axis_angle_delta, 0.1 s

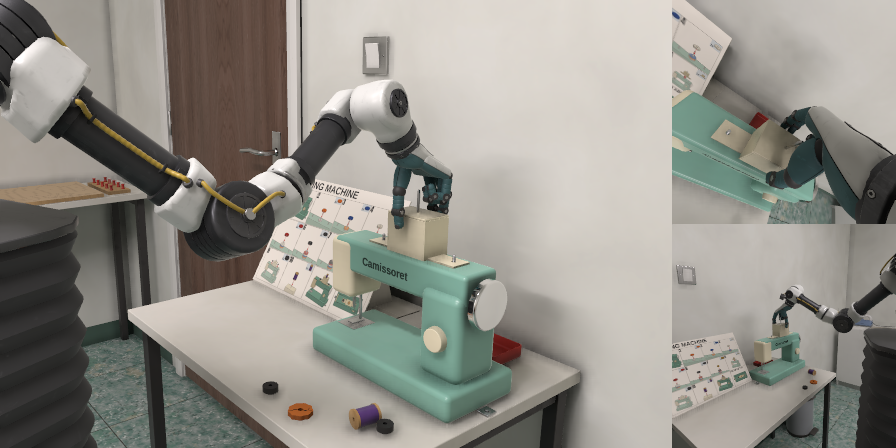R 580 -450 298, 0 0 -100, 93 -37 0, 71, tips 14 4 124, 24 89 125, 6 90 126, -10 41 65, -21 39 60. Base. Camera -429 -879 559, 84 49 -24, 51 -86 1

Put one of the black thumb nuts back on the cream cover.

position: -0.1 0.0 1.7; gripper: 7.0; thumb: 0.0 0.0 0.0; index: 0.0 0.0 0.0; middle: 0.0 0.0 0.0; little: 0.0 0.0 0.0
base: 0.0 0.0 0.0
